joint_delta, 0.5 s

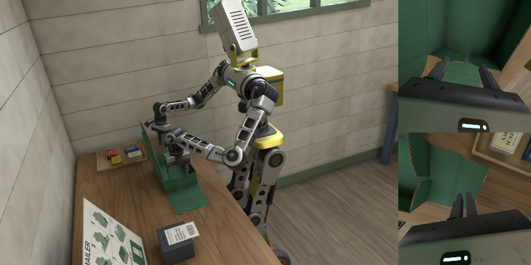R joints 31 34 -33 96 44 -95 -4, 471 -230 80, 13 7 -99, 57 -82 2, 9. L joints 42 27 -52 97 47 -100 -35, 447 136 87, 6 0 -100, -99 -10 -6, 71. Torso joints 463. Base. Camera 585 1304 892, -19 -87 -45, -96 27 -10

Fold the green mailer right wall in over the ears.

R476498549406462555606491 L490498492489494513498502 T499 B500500500
